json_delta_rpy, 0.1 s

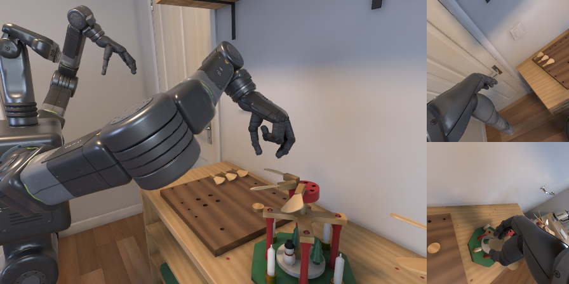R 502 -376 256, -2 -1 -100, 64 -77 -1, 31, tips 15 24 124, 24 70 126, 6 70 125, -10 40 66, -22 39 60. L 330 305 452, 0 0 -100, -100 0 0, 96, tips 15 12 123, 21 -106 124, 4 -106 125, -13 -107 122, -28 -104 102. Base. Camera 113 -785 437, 49 83 -27, 86 -52 -4

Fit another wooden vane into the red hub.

{"right": {"position": {"x": 5.1, "y": 22.2, "z": -8.5}, "rotation": {"roll": 0.3, "pitch": -0.1, "yaw": 2.8}}}
